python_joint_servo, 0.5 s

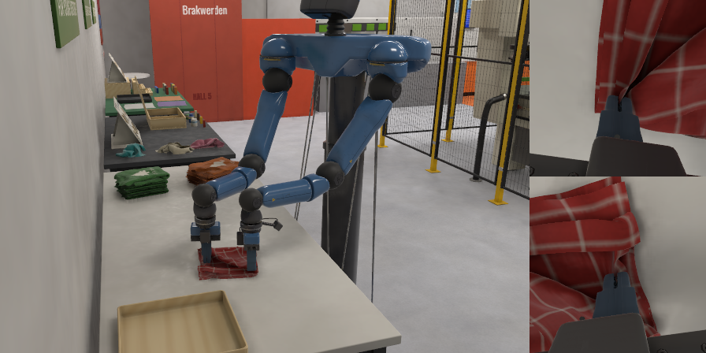R joints -3 31 64 0 -95 -30, 618 -184 26, 0 1 -100, 55 -83 0, 2. L joints -27 35 58 -3 -90 -30, 591 -26 26, 6 4 -100, -83 -55 -7, 2. Torso joints 684. Base. Camera 1805 734 800, -82 -48 -31, -50 86 0
right.servo_j([-0.056, 0.541, 1.124, 0.005, -1.662, -0.530])
right.gripper.move(0.002)
left.servo_j([-0.466, 0.608, 1.007, -0.058, -1.578, -0.524])
left.gripper.move(0.002)
torso.move(0.684)
base.move(0.000, 0.000, 0.000)

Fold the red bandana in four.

right.servo_j([-0.039, 0.499, 1.192, 0.005, -1.688, -0.547])
left.servo_j([-0.465, 0.609, 1.005, -0.057, -1.577, -0.525])
left.gripper.move(0.001)
